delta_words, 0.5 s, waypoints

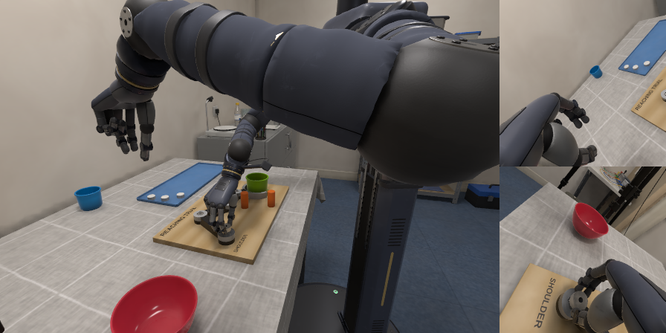R -76 384 608, 0 100 0, -54 0 -84, 22, tips 15 28 124, 24 65 125, 6 65 125, -10 43 56, -22 42 51. L -211 110 439, -11 99 9, 78 14 -62, 35, tips 15 -21 125, 24 -72 126, 6 -72 126, -10 -40 66, -21 -39 60. Base. Camera 1185, -1 32 95, 100 2 0

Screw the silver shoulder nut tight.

R left 2 near 2 cw 66 close 15t502517495i498490497m500490496r500499500l501500500 L right 0t500501500i500500500m500500500r500499500l500500500 B500500500
